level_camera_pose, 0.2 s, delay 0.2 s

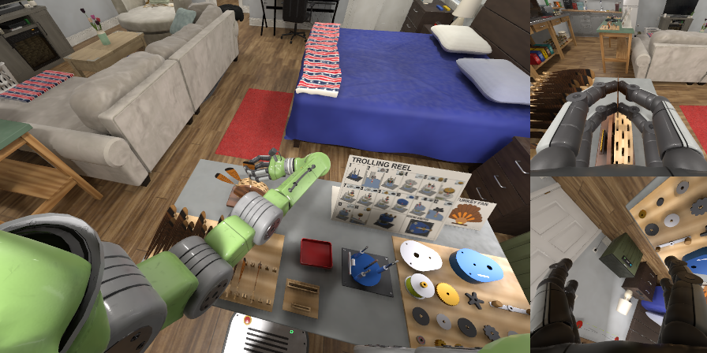R 771 541 -88, 64 77 -2, -50 44 75, 126, tips 18 -74 147, 18 74 147, -18 74 147, -18 -74 147. L -62 590 497, -92 33 21, 22 0 98, 0, tips 19 4 145, 18 -7 145, -18 -6 145, -18 5 145. Base. Head 12 52. Camera 817, 0 79 62, 100 0 0
R693635228564577498450544575126t500500500i500500500m500500500r500500500 L484648374408533521522500598000t500500500i500500500m500500500r500500500 B500500500 E500500

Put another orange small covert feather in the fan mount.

L485649374t500471479i500543465m500543465r500458463
